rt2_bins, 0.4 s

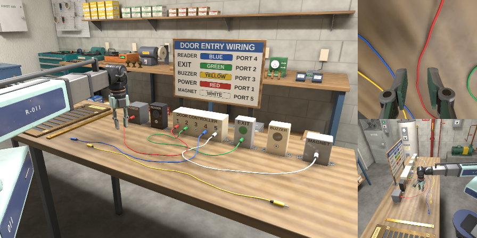R 457 495 942, 0 0 -100, 99 17 0, 26. Base. Camera 323 -562 1345, 34 88 -35, 93 -36 -1

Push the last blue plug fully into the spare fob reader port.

0 59 161 127 128 129 186 186 128 128 128
